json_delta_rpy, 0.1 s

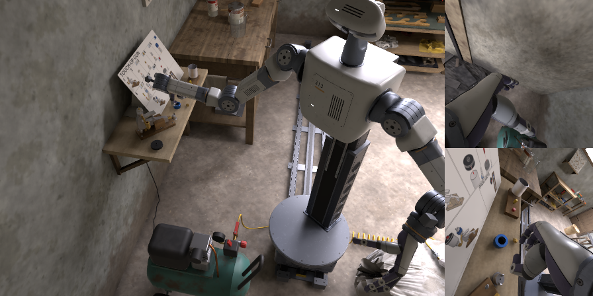R 298 -728 67, -1 1 -100, -95 -33 1, 14, tips 17 26 107, 17 67 108, 6 43 74, -10 40 66, -21 39 59. L 493 411 352, 61 -64 -47, -45 -76 46, 96, tips 15 12 123, 21 -106 124, 4 -106 125, -13 -107 122, -28 -104 102. Base. Camera 984 483 1215, -42 -53 -74, -76 65 -3

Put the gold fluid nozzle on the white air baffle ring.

{"right": {"position": {"x": -12.3, "y": -1.2, "z": -6.0}, "rotation": {"roll": 0.2, "pitch": -0.1, "yaw": -3.9}}}
